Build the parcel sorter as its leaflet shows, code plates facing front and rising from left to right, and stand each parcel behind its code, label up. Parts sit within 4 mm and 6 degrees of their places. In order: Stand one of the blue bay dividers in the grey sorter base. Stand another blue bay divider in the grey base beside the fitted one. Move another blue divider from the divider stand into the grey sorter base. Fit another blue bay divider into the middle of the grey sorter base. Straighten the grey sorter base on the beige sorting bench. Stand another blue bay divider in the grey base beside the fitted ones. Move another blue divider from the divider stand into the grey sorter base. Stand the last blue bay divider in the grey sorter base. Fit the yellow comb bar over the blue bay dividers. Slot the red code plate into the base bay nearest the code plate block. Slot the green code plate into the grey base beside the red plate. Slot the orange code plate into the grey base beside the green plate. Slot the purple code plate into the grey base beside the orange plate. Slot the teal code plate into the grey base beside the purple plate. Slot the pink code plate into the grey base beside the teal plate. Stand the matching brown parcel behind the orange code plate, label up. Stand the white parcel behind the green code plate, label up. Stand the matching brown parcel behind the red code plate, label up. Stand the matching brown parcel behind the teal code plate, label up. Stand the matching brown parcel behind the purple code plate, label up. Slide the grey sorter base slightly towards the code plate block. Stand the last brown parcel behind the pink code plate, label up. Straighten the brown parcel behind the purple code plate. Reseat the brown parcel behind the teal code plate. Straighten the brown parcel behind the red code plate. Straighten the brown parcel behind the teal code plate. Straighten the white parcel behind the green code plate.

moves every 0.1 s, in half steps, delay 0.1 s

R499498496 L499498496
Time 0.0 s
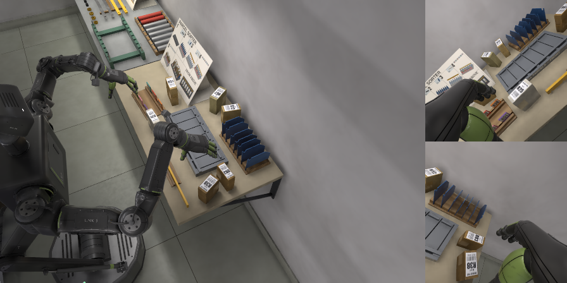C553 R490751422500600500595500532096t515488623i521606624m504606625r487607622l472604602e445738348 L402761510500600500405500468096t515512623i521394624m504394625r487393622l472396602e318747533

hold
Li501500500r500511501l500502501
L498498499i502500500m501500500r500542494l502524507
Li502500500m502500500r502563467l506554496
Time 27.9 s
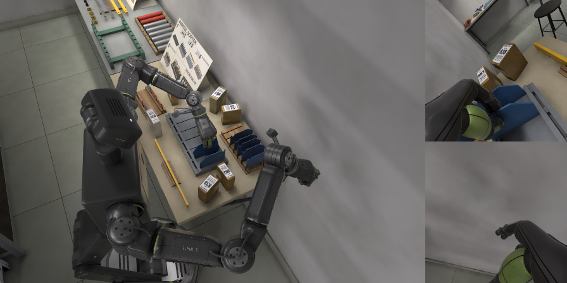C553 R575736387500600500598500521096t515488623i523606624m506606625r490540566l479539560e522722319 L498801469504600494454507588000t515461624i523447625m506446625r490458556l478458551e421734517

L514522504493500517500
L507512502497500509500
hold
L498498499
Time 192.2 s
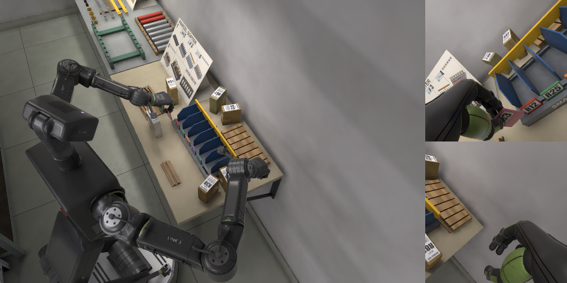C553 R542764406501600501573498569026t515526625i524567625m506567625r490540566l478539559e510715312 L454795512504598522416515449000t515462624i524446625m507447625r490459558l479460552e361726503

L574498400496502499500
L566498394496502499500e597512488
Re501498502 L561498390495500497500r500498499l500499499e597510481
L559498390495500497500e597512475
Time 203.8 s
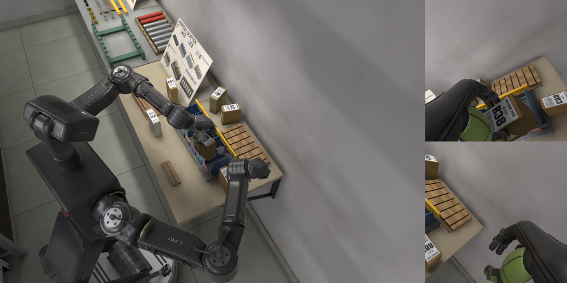C553 R542764405501600501573498569026t515526625i524567625m506567625r490540566l478539559e510715312 L496757450500600499435499424043t515483624i523425625m506425625r490458556l478458551e419711479

L483496582502436501500
L483496582502436501500
L482500580502436499500
L482506580502436499500e508498491
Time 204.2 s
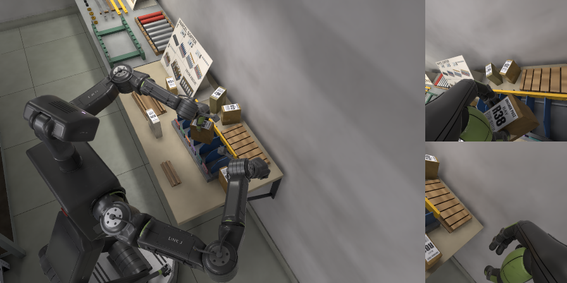C553 R542765405501600501573498569026t515526625i524567625m506567625r490540566l478539559e510715312 L493757468499600500479500402043t515483624i523425625m506425625r490458556l478458551e419711479

L484514578502436499500e511494486
L483522576502436499500e520504482
L482528572502438499500
L484530565502442499500
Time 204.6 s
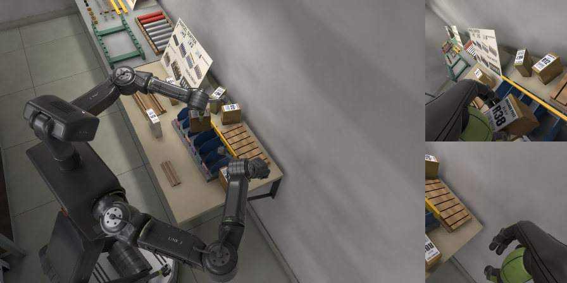C553 R542765405501600501573499569026t515526625i524567625m506567625r490540566l478539559e510715312 L489763487499600500533500406043t515483624i523425625m506425625r490458556l478458551e422712476

L486530552502456499500
L492530530502474499500
L493522512500488500500
hold
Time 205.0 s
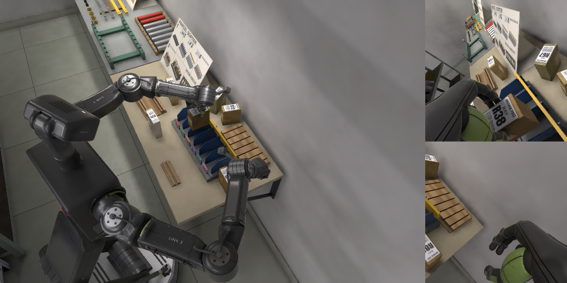C553 R542765406501600501573499569026t515526625i524567625m506567625r490540566l478539559e510715312 L488769493499600500550500413043t515483624i523425625m506425625r490458556l478458551e425718473

hold
hold
L494514502497502497500
L495534504493502496500
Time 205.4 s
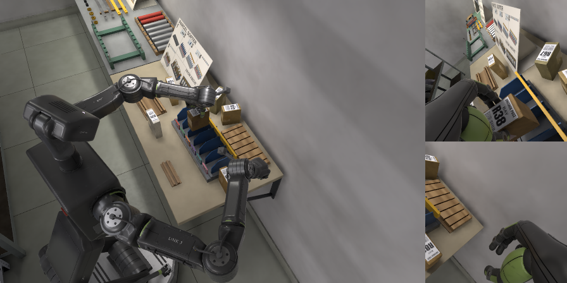C553 R542764405501600501573498569026t515526625i524567625m506567625r490540566l478539559e510715312 L488771493500600499549499413043t515483624i523425625m506425625r490458556l478458551e424719474

L494550502
L498558501
L502562501500502500500
L504558501
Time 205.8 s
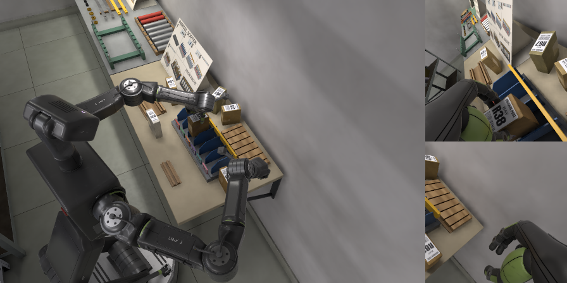C553 R542765406501600501573498569026t515526625i524567625m506567625r490540566l478539559e510715312 L489784494500600496549497413043t515483624i523425625m506425625r490458556l478458551e425726474

L502546501
L501534502
L499516502
hold
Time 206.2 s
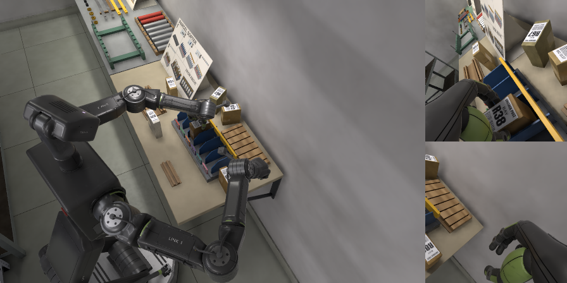C553 R542765405501600501573499569026t515526625i524567625m506567625r490540566l478539559e510715312 L490793494500600497548497413043t515483624i523425625m506425625r490458556l478458551e426731472

hold
hold
hold
L496500501
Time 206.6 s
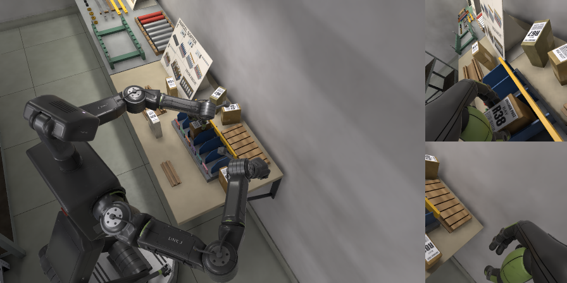C553 R542765405501600501573498569026t515526625i524567625m506567625r490540566l478539559e510715312 L490793494500600497548497413043t515483624i523425625m506425625r490458556l478458551e426731472

L496506501501500502500
L496508501
L496506499
L496504499
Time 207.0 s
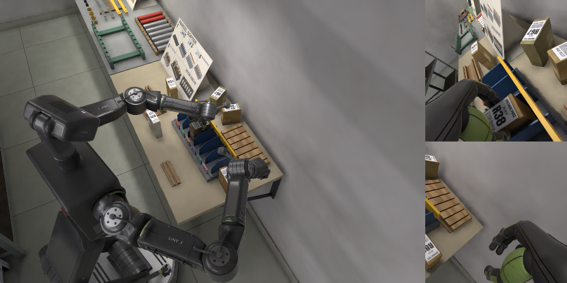C553 R542765405501600501573498569026t515526625i524567625m506567625r490540566l478539559e510715312 L490795494499600497548498413043t515483624i523425625m506425625r490458556l478458551e427733471

hold
L496498499
hold
hold
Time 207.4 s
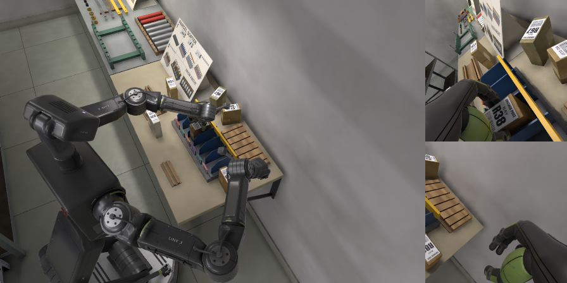C553 R542765405501600501573498569026t515526625i524567625m506567625r490540566l478539559e510715312 L490795494499600497548498413043t515483624i523425625m506425625r490458556l478458551e427733471

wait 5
Lt501493499i500504499m500504499
Lt499500500i500501500m500501500
L496494499t500502500i500498500m500498500
L496492499t500504500i500495500m500495500
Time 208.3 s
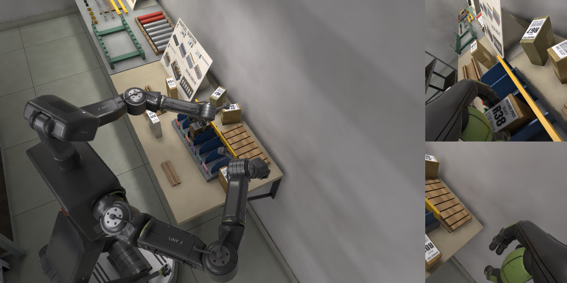C553 R542765405501600501573498569026t515526625i524567625m506567625r490540566l478539559e510715312 L490795494499600497548498413045t515485624i524425625m506425625r490458556l478458551e426733471

L496490499t500507500i500491500m500490500r500501502l500501501
L496484501m500492500r500503503l501503503
L492466502500502500500t500503500r500501506l501502505
L490454501500504500500m500499500r500500504
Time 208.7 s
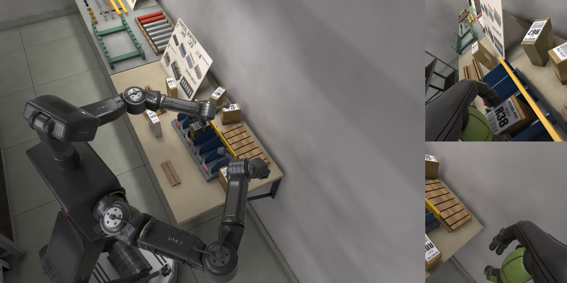C553 R542765405501600501573498569026t515526625i524567625m506567625r490540566l478539559e510715312 L489792495499600497548498412060t515491624i524416625m506416625r490460559l478460553e426731472

L490466501500504500500t500499500r500501503l500500502
Lr500500502l500500502
Lr500500502
Lr500500502
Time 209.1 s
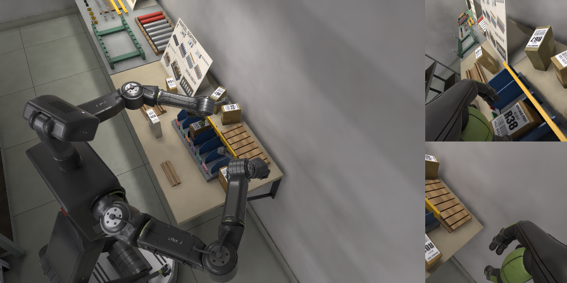C553 R542764405501600501573498569026t515526625i524567625m506567625r490540566l478539559e510715312 L488787495499600497546498411060t515491624i524416625m507415625r490460563l478461557e424729474

Lr500500502l501500502
Lr500500502
L482496503500510500500t500497500i500502500m500502500
L459494510500528500500t500492500i500504500m500504500r500499499l500500499e448484555
